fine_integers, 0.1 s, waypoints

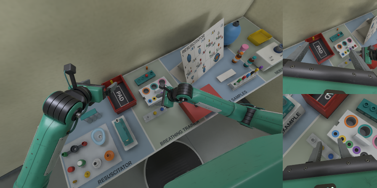R 485 -15 129, 34 47 -82, 82 -57 1, 42. L 550 227 422, 59 -44 -68, -55 -83 7, 110. Base. Camera 234 160 895, 39 -12 -91, -40 -92 -5
48452,-1516,12872,-24443,-12846,-7820,4167,54975,22747,42211,25384,-7249,10776,11000,0,0,0

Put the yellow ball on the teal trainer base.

45997,-826,11627,-24117,-13209,-7707,4167,55048,22707,42229,25393,-7258,10789,11000,-28,34,2
